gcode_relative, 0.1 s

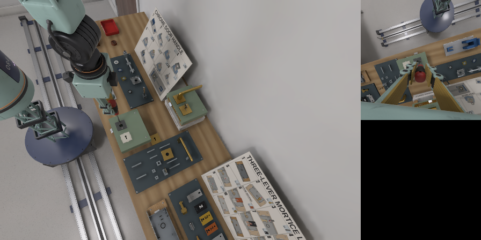R 453 -377 230, 0 -1 -100, 43 90 -1, 31. Base. Camera 471 -761 891, 30 29 -91, 87 -46 14

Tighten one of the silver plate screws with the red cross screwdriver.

G91 G1 X0.7 Y0.7 Z-0.1 A0.5 B-0.1 C-11.5 S0.0
